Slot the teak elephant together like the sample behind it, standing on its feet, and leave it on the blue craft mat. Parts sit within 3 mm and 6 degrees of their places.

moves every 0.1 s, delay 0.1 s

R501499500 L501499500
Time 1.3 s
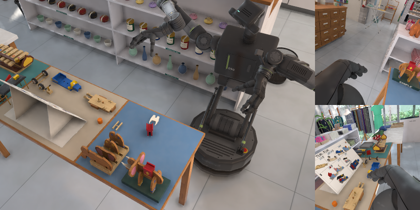C548 R479714532459565436412489545096t515488623i521606624m504606625r487607622l472604602e512701627 L585717450425565490485499599096t515512623i521394624m504394625r487393622l472396602e686708448

R501497500 L501497500
R502491501e496498500 L502491501e498498500
R502484502e492493499 L502484502e498494501
R502477502499500501500e491486499 L502477502499500501500e499488503
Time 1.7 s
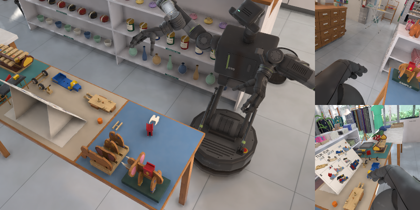C548 R479710532459565436412489545096t515488623i521606624m504606625r487607622l472604602e511700627 L586714450425565490486499599096t515512623i521394624m504394625r487393622l472396602e686706448

R502473501e491482498 L501474501e499483504
R501471500e492480497 L501471500e499481505
R501473499e493480497 L501473499e500480505
R501475499e495480498 L501476499e500481505
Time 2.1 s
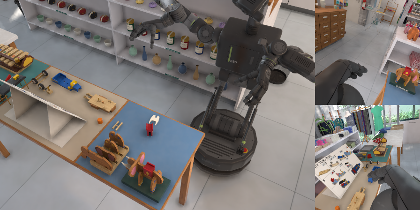C548 R479699533459565436412489545096t515488623i521606624m504606625r487607622l472604602e508692626 L586702451424564489486500599096t515512623i521394624m504394625r487393622l472396602e686699450

R501478499e496481498 L501480499e501483504
R501480499e496482499 L501481499e501483504
R501480499e496481499 L501480499e501482504
R501478499e497479499 L501478499e500481504
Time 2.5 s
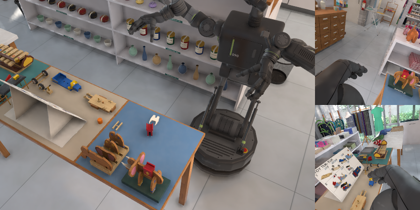C548 R479691533459565436412489545096t515488623i521606624m504606625r487607622l472604602e506684626 L586694451424564489486500599096t515512623i521394624m504394625r487393622l472396602e686692452

R500478499e497478499 L501478499e500481504
R501478498e497478498 L501479499e500481503
R501476498e497477498 L500477498e500479503
R500476498e498477498 L500477498e500479503
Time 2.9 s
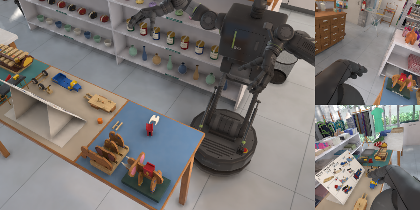C548 R479682532459565436412489545096t515488623i521606624m504606625r487607622l472604602e505675625 L586685450424564489486500599096t515512623i521394624m504394625r487393622l472396602e686684453

R500477498e498479498 L501478498501500500500e499480503
R501480498501500499500e497482498 L501481499e499484502
R501484499e496486498 L501485498e499487501
R501490499e495492498 L501491498e499491500
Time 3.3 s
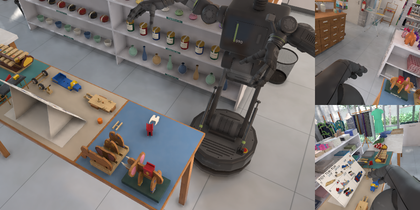C548 R479674532459566436412489545096t515488623i521606624m504606625r487607622l472604602e504667624 L585677450424565490486499599096t515512623i521394624m504394625r487393622l472396602e686677454

Le500497500
R501499498
hold
hold
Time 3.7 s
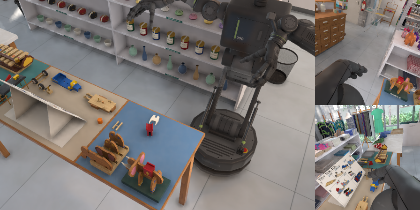C548 R479674532459566436412489545096t515488623i521606624m504606625r487607622l472604602e503666624 L585677450424565490486499599096t515512623i521394624m504394625r487393622l472396602e686676454

hold
hold
B503497498
B508490494
L499499499500500499500 B515481490
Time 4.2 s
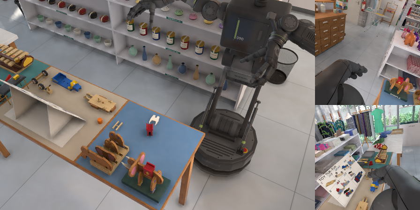C548 R478673532459565436412489546096t515488623i521606624m504606625r487607622l472604602e502666624 L585676450424564490486499599096t515512623i521394624m504394625r487393622l472396602e683676453

B522473485
B529465481
L494501499 B533459477
B538453474
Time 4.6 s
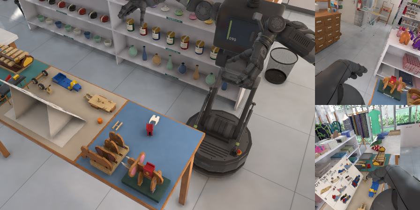C548 R462673536456565439414489550096t515488623i521606624m504606625r487607622l472604602e488666627 L564676448424565493491499600096t515512623i521394624m504394625r487393622l472396602e660676447

B541449472
R500499501 B542446471
B543445470
B543446470
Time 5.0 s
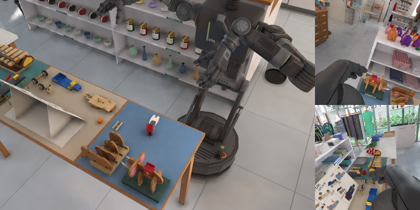C548 R433673544451566442418489557096t515488623i521606624m504606625r487607622l472604602e466666633 L528677448424565500499499600096t515512623i521394624m504394625r487393622l472396602e623676439

B542447470
B539451473
B535455475
B532460478
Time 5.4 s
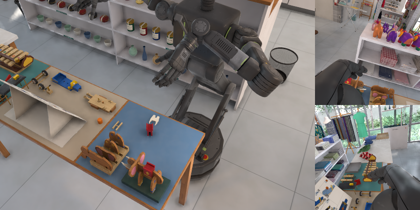C548 R404674555447566446423490563096t515488623i521606624m504606625r487607622l472604602e446666640 L490677452425565506507499600096t515512623i521394624m504394625r487393622l472396602e586676434

B526468482
B520476487
B513484491
B506493495
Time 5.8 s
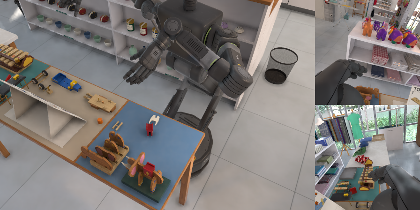C548 R388674562444566449426490567096t515488623i521606624m504606625r487607622l472604602e436666645 L469677455425565510512499599096t515512623i521394624m504394625r487393622l472396602e568676433

hold
hold
hold
R498501500500500500500
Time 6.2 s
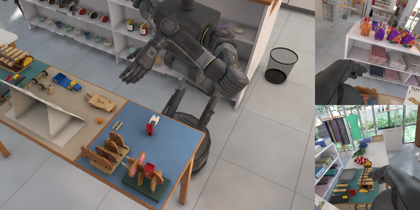C548 R389673563444565450427489567096t515488623i521606624m504606625r487607622l472604602e436666645 L469676455425565510512499599096t515512623i521394624m504394625r487393622l472396602e567676433

R497501500
hold
hold
hold
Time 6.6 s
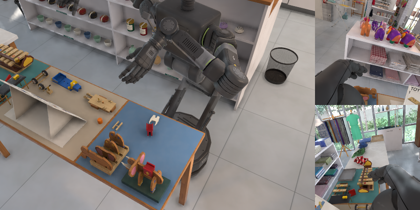C548 R387674563444565449427489567096t515488623i521606624m504606625r487607622l472604602e436667645 L468677456425565510513499599096t515512623i521394624m504394625r487393622l472396602e566676433

hold
hold
Ri501500500m501500500r500484501l500495502
Ri502500500r500456492l502471507
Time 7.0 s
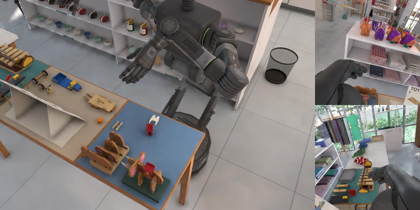C548 R388673563444565449427489567096t515488623i521606624m504606625r487606622l472604602e436667645 L468677456425565510513499599096t515512623i521394624m504394625r487393622l472396602e566676433

Rm502500500r502438465l506442491
R501499499i502500500r503452448l507441463
Rr503478457l505466455
Rr501496479l501493468
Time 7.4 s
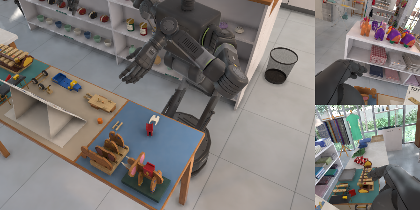C548 R387673563444565449427489567096t515488623i523605624m506606625r490541580l479540583e436667645 L468677456425565510513499599096t515512623i521394624m504394625r487393622l472396602e566676433

Rl500501487
Rr500500496l500500494
Li499500500m500504500
Li498500500m500524497r500516501l500505502
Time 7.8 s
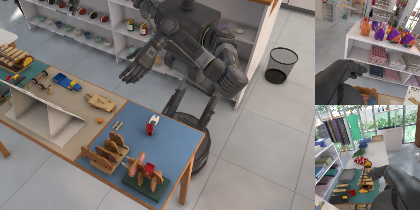C548 R387673563444565449427489567096t515488623i524605624m506606625r490540568l479539560e436667645 L468677456425565510513499599096t515512623i521394624m504394625r487393622l472396602e566676433

Li496500500m501551480r500543492l502529507
Li495500500m502555456r502562465l506558491
Lm502535456r503549448l507559463
Lm501513473r503523457l505534455
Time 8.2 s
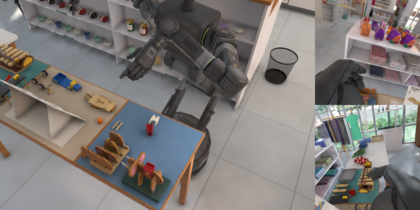C548 R387673563444565449427489567096t515488623i524605624m506606625r490540567l478539559e436667645 L468677456425565510513499599074t515512623i516395624m505451595r488449602l475442604e566676433

Lr501504479l501508466
Lm500501495l500500489
Lr500499496l501500495
R500500499
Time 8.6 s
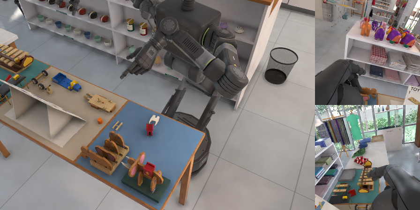C548 R387673563444565449427489567096t515488623i524605624m506606625r490540567l478539559e436667645 L468677456425565510513499599071t515512623i515396624m506456576r490460569l479462562e566676433

R499502498500499498500 Lr500500498
R496507496499497496500 Lr500500499l500499499
R492512494499496494500
R489517492499494492500
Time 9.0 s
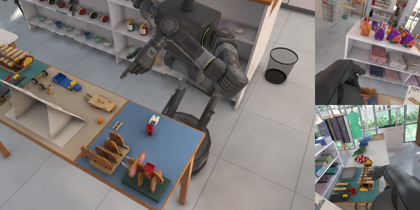C548 R386675562447567447425492565096t515488623i524605624m506606625r490540567l478539559e434670645 L468677456425565510513499599071t515512623i515396624m506456575r490460567l479461560e566676433

R487522488498492491500
R487527483497490489500
R486532477497487488500
R487534471497485488500
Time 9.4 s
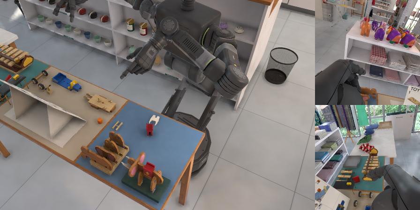C548 R381686557464572440417505556096t515488623i524605624m506606625r490540567l478539559e429683642 L468677456425565510513499599071t515512623i515396624m506456575r490460566l479461560e566676433

R490537463497482489500e483541480
R494539455496479489500e483544474
R499539445496477490500e482545466
R504540437495475491500e483542459
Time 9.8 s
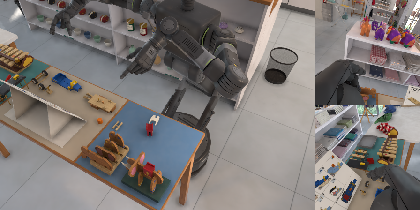C548 R378701541494572431408522531096t515488623i524605624m506606625r490540567l478539559e422701632 L468677456425565510513499599071t515512623i515396624m506456575r490460566l479461560e566676433

R512536429495474493500e485539454
R519534424495473495500e487535449
R528529419494471498500e490531444
R536525417494471500500e493526442
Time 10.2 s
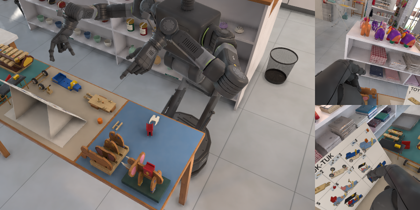C548 R385716511527567431405532493096t515488623i524605624m506606625r490540567l478539559e416716610 L468677455425565510512499599071t515512623i515396624m506456575r490460566l479461560e566676433

R543519418494472502500e496520440
R549514420494473504500e500515439
R555510424493473506500e503510440
R558506430493475508500e506505443
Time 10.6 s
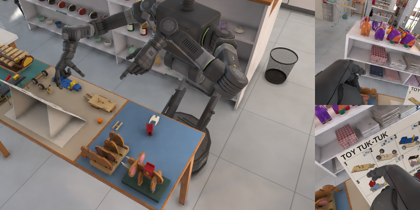C548 R403724478552563442415527454096t515488623i524605624m506606625r490540567l478539559e415722585 L468677455425565510512499599071t515512623i515396624m506456575r490460566l479461560e566676433

R558504437494477508500e508502446
R557500444494479509500e510498449
R553500453495482509500e511496456
R549499460495484509500e511495461
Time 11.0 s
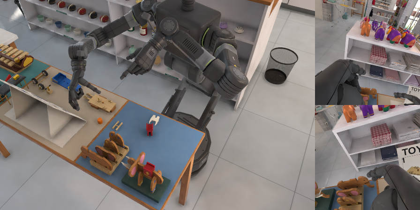C548 R427726453561565455433513427096t515488623i524605624m506606625r490540567l478539559e419721564 L468677455425565510512499599071t515512623i515396624m506456575r490460566l479461560e566676433

R541499469496486508500e510495468
R535499476496489506500e509495474
R527498483497492505500e508495481
R517498490498495503500e505497488
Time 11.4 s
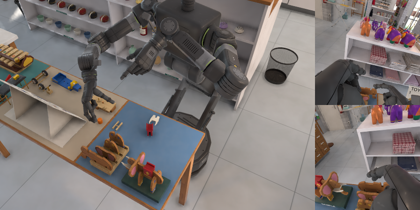C548 R443726441562570463447503415096t515488623i524605624m506606625r490540567l478539559e423719553 L468677455425565510513499599071t515512623i515396624m506456575r490460566l479461560e566676433

R509498495
hold
R500499501500500500500
hold
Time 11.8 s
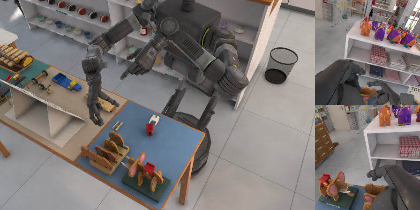C548 R447726438561571465450500414096t515488623i524605624m506606625r490540567l478539559e423719551 L468677455425565510513499599071t515512623i515396624m506456575r490460566l479461560e566676433

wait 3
R500498502
R501498503
hold
hold
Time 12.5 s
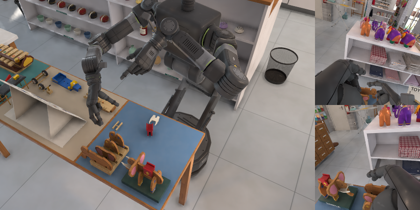C548 R447726439561571465450501414096t515488623i524605624m506606625r490540567l478539559e423719552 L468677455425565510513499599071t515512623i515396624m506456575r490460566l479461560e566676433

hold
hold
L500500503501501500500
R500498501 L498502507503503500500
L497505511506505500500
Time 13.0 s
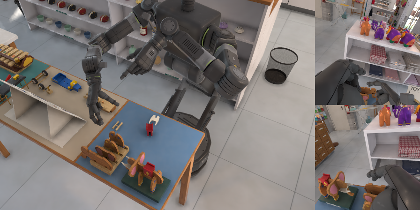C548 R447726439561571465450501414096t515488623i524605624m506606625r490540567l478539559e423719552 L468677456425565513514497599071t515512623i515396624m506456575r490460566l479461560e566676433

L496507516509506500500e500505499
L496509520513508501500e502507499
L496510526516510501500e503510498
L496509530519512501500e504511498
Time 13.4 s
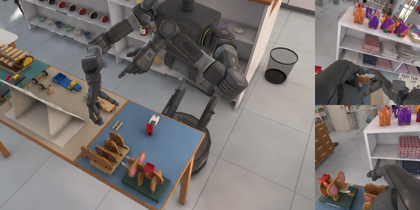C548 R447726439561571465450500414096t515488623i524605624m506606625r490540567l478539559e423718552 L466681464427561531525481595071t515512623i515396624m506456575r490460566l479461560e566679432

L497507535522513502500e504511498
L499503538526514502500e505513498
L501499541530514503500e505517498
L503492542534514504500e503520499
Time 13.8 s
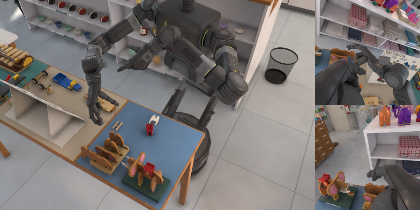C548 R447726439561571465450501414096t515488623i524605624m506606625r490540567l478539559e423719552 L466682480434542563542451577071t515512623i515396624m506456575r490460566l479461560e568684432

L505485541537514504500e504520499
L508477537540513505500e506520500
L509468531543511505500e507520500
L511462524547509504500e507521501
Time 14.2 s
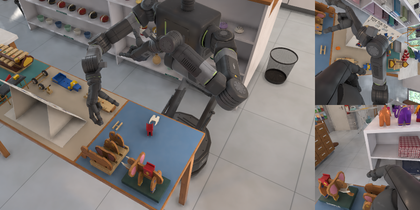C548 R447726439561571465450500414096t515488623i524605624m506606625r490540567l478539559e423718552 L469672496446496584556424532071t515512623i515396624m506456575r490460566l479461560e570692432

L510459516550508502500e506522501
L509458508553507500500e504522502
L506461498555506497500e504522502
L502466486555504494500e503522503
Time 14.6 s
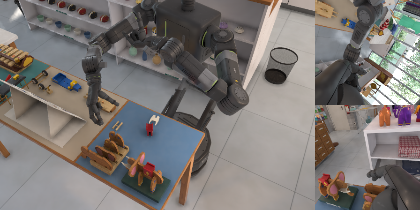C548 R447726439561571465450501414096t515488623i524605624m506606625r490540567l478539559e423719552 L472654499453440564556423469071t515512623i515396624m506456575r490460566l479461560e572700432

L498472473557502491500e503523504
L493481461558501489500e504523504
L488495453558499486500
L484510447558497483500
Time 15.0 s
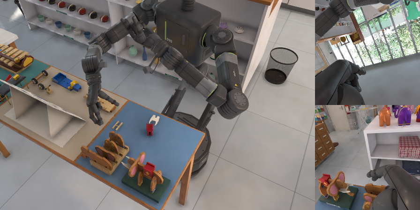C548 R447726439561571465450501414096t515488623i524605624m506606625r490540567l478539559e423719552 L469645481441419504546462420071t515512623i515396624m506456575r490460566l479461560e574708433

L483525446557496480500
L482541448555495478500e505521506
L484555455552494476500e505521507
L488568464549493474500e505521507
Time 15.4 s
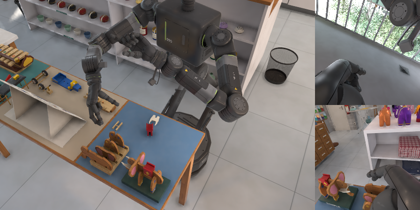C548 R447726439561571465450501414096t515488623i524605624m506606625r490540567l478539559e423719552 L461662458423460450549515414071t515512623i515396624m506456575r490460566l479461560e576716436

L493576473547493472500e506517507
L499582484545494470500e506517507
L506583495542495469500e506515507
L513582506538496469500e507514507
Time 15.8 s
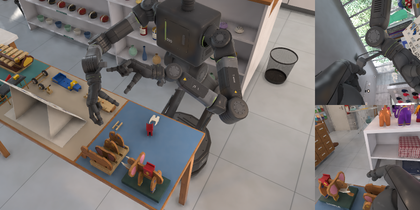C548 R447726439561571465450500414096t515488623i524605624m506606625r490540567l478539559e423719552 L460697449426529439567540438071t515512623i515396624m506456575r490460566l479461560e579723439

L520577515534496470500e507511506
L525570522531497470500e506511506
L529561526528498471500e505511506
L531552528525500473500e504510506
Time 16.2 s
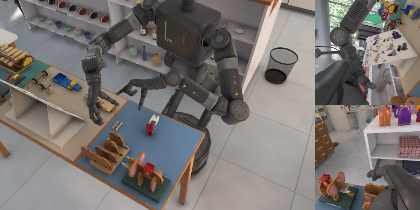C548 R447726439561571465450501414096t515488623i524605624m506606625r490540567l478539559e423719552 L471729457452579461585531458071t515512623i515396624m506456575r490460566l479461560e582728442

L532544528521501475500e504508505
L532537528519501477500e504507504
L530528526516501479500e503506504
L528522524513502482500e502505504
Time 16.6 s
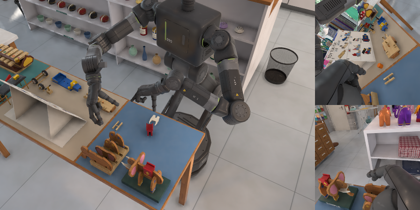C548 R447726439561571465450501414096t515488623i524605624m506606625r490540567l478539559e423719552 L485746469480597486592513463071t515512623i515396624m506456575r490460566l479461560e584731444

L524516520510502485500e502504503
L519512516508502488500e502504502
L514507512506502491500e501503502
L509503508504501495500
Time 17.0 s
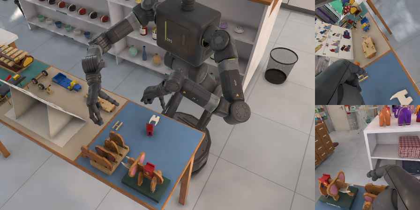C548 R447726439561571465450501414096t515488623i524605624m506606625r490540567l478539559e423719552 L494752476498600498592502461071t515512623i515396624m506456575r490460566l479461560e585733445

L505501504502500497500
hold
hold
hold
hold
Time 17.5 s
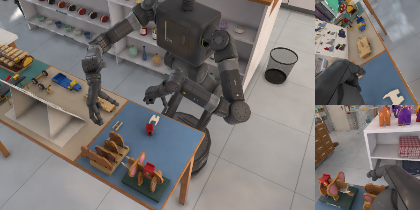C548 R447726439561571465450501414096t515488623i524605624m506606625r490540567l478539559e423718552 L495752477500600500592500461071t515512623i515396624m506456575r490460566l479461560e585733445

hold
L500498502
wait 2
Ri500498501 L500501501i500501500
Rt500506501i500491501m500494500 L500510501t500494501i500506501
Rt500511501i500486501m500488500 L500521501t500489502i500511501
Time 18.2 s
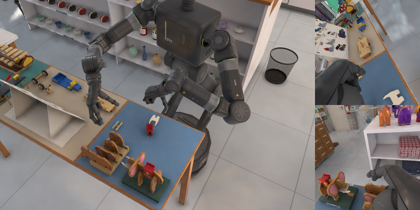C548 R447726439561571465450501414096t515488623i524604625m506606625r490540567l478539559e423718552 L495752477500600500592500461070t515512623i515399625m506456575r490460566l479461560e585734445

Rt500511501i500488500m500488500 L501533501t500488501i500509500
Rt500513500i500490499m500488500 L501541501t500489499
Rt500513500i500489500m500488500 L501546501t500490493i500507491
Rt500513500i500488500m500488500 L500544502t500489487i500509486
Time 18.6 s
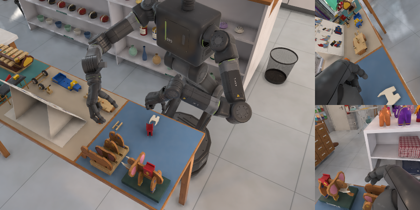C548 R447726439561571465450501414072t515503624i524588625m506591625r490540567l478539559e423718552 L495767477501600500592500461049t515497624i515410626m506456575r490460566l479461560e590739450

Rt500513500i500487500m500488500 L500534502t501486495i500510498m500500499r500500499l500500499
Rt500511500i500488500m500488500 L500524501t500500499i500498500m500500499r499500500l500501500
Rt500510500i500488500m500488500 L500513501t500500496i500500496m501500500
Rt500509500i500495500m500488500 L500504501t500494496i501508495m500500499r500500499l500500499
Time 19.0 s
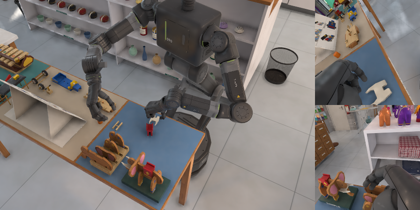C548 R447726439561571465450501414041t515518624i524572625m506576625r490540567l478539559e423718552 L495780477500600500592500461035t516487618i515418620m506456574r490460566l479461559e592742453

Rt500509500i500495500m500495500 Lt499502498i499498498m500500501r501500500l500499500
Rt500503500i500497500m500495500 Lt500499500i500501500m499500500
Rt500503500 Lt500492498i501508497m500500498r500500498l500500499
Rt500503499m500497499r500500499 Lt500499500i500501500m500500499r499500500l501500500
